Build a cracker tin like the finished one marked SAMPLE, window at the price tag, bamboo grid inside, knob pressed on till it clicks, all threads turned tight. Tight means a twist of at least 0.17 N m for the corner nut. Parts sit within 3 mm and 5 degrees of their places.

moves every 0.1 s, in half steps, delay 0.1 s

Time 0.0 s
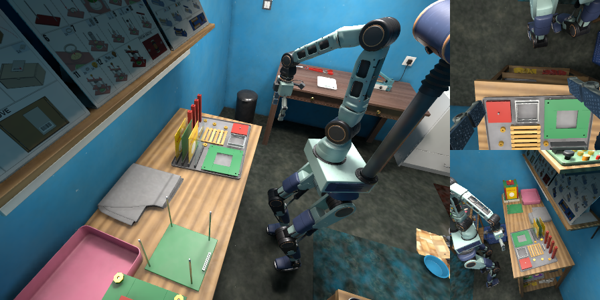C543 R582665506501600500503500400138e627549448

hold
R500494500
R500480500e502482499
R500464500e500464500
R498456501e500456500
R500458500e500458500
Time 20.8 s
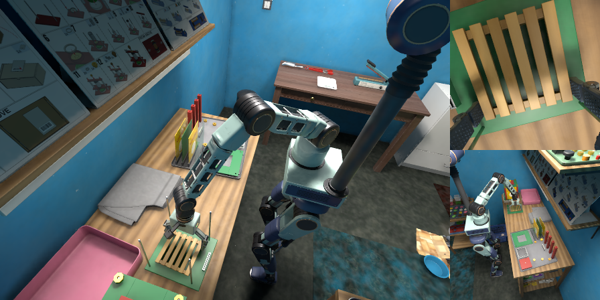C543 R476727358496600493406499534138e525587385

R502504499513500495500
R502504495515500494500
hold
hold
hold
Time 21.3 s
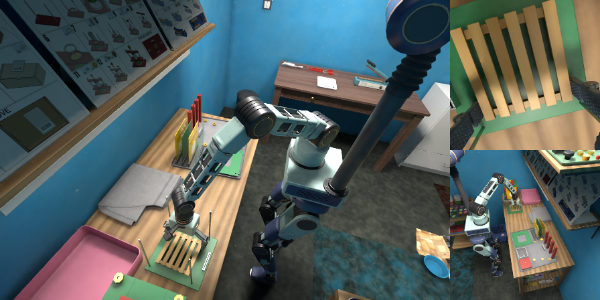C543 R476727358499600500406499534138e526589379

R500500500
hold
R500502500498500496500
R500502500497500495500
R498504501497500495500
R502506499
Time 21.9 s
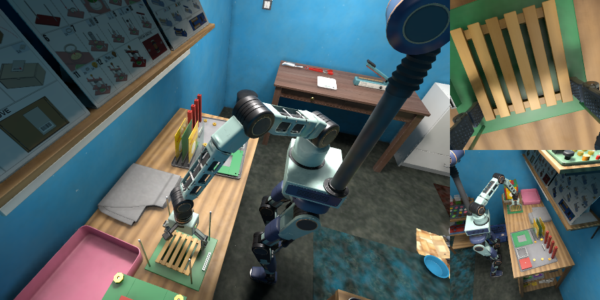C543 R476727358501600498406502534138e525590381

R506506499
R508506498499500494500
R506502499497500490500
R506500499496500488500
R504500500496500488500
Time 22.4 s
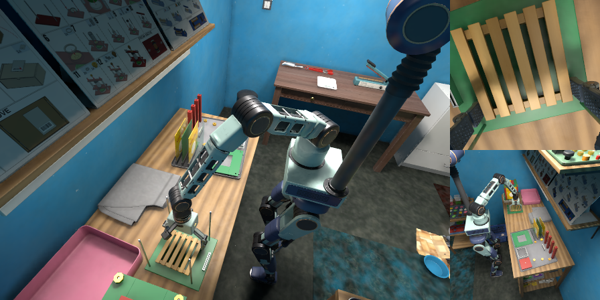C543 R476727358504600497406505534138e524590382

R504500500496500488500
R504500500496500488500
R504500498497500490500
hold
hold
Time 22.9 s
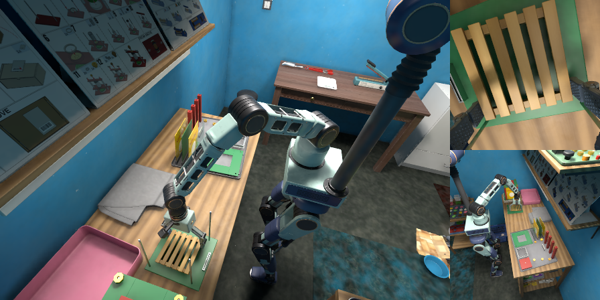C543 R476725358510599496406511533138e522591385

R504506498500500500500
R504508498500500504500
R502508499501500506500
R502506499503500505500
R500504500504500507500
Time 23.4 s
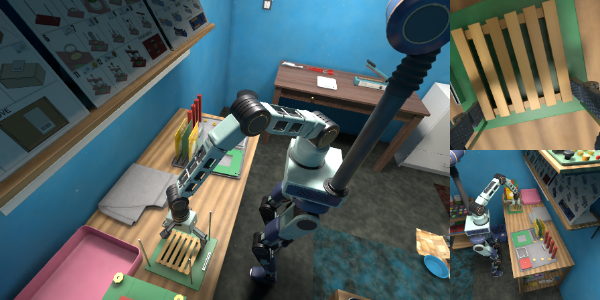C543 R476727357505600497406506534138e524590382

R498504501502500508500
R498502501502500508500
R499502503503500505500
R500502500502500504500
hold
